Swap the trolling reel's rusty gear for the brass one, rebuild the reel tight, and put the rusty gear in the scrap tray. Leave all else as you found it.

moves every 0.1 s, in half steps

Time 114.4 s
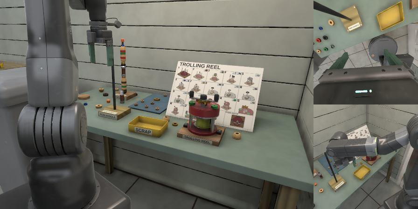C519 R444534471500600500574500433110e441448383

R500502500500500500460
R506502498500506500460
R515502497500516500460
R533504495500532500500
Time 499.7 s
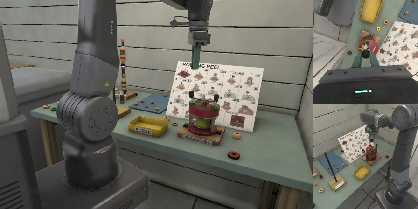C519 R538534452499600500490500599023e470447397

R552576484499432498500
R529588490499442498500
R511578495499460498500
R503560498502478499500
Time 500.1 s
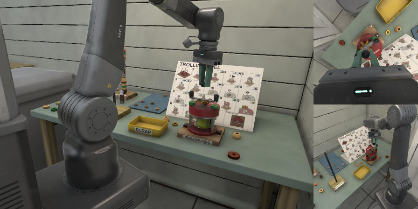C519 R546551450500600499450500587023e478450404

R500542500502490499500
R500532500
R498518501
hold
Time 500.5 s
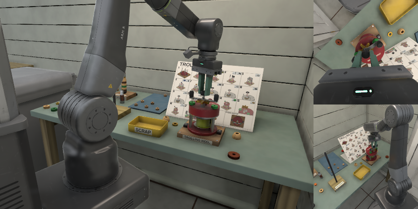C519 R546558450500600500446500584023e481451406

hold
hold
R499506498
R499512498
R500516500
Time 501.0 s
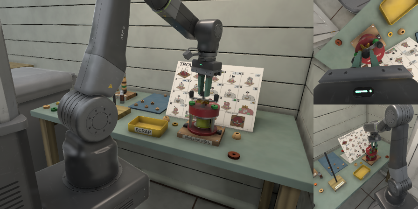C519 R546559450500600500446500584023e481451407

R500514500
hold
R499506498
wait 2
R499506498500548500500
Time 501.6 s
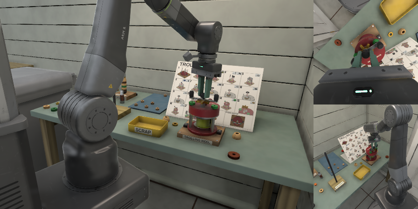C519 R546560450500600500446500584023e481451407

R499506498500598500500
R499506498500618500500
R499506498500620500500
R499506498500622500500
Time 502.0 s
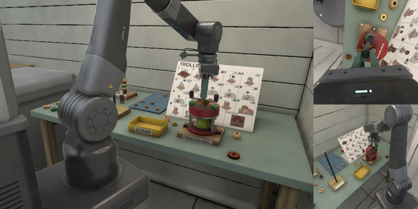C519 R546560450500600500523500597023e481451407

R499506498500622500500
R499506498500620500500
R499506498500620500500
R499506498500622500500
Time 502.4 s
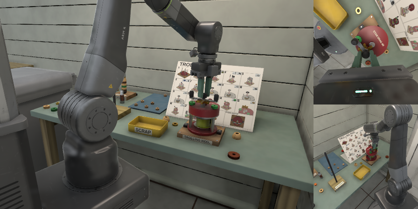C519 R546560450500600500590500543023e482451407

R499506498500622500500
R499506498500620500500
R499506498500620500500
R499506498500622500500
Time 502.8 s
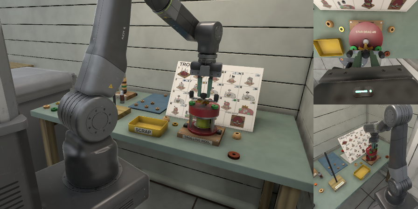C519 R546560450500600500590500456023e482451407

R499506498500622500500
R499506498500620500500
R499506498500620500500
R499506498500622500500
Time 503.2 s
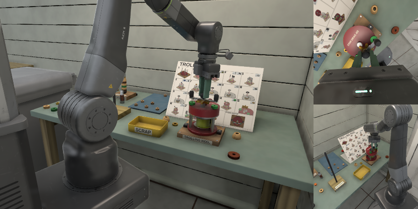C519 R546560450500600500532500405023e482451407

R499506498500622500500
R499506498500620500500
R499506498500620500500
R499506498500620500500
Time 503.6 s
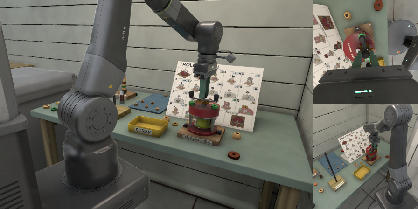C519 R546560450500600500437500422023e482451407

R499506498500620500500
R499506498500622500500
R499506498500622500500
R499506498500620500500
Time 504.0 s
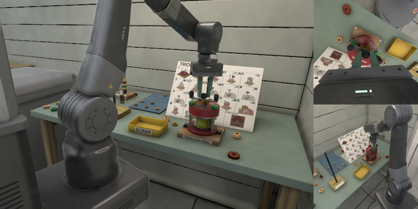C519 R546560450500600500400500501023e482451407

R499506498500612500500
R499506498500572500500
hold
hold
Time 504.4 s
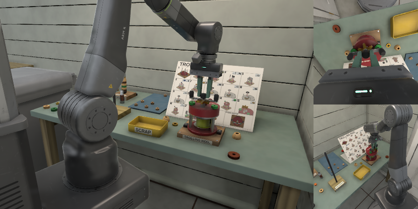C519 R546560450500600500414500552023e482451407

R499506498500502500500
hold
hold
R499506498500500500510
R499506498500500500509
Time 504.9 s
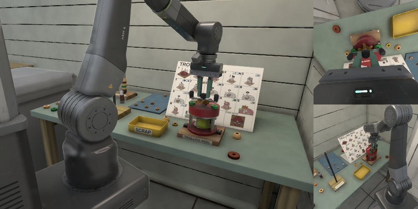C519 R546560450500600500415500552023e482451407

hold
hold
hold
hold
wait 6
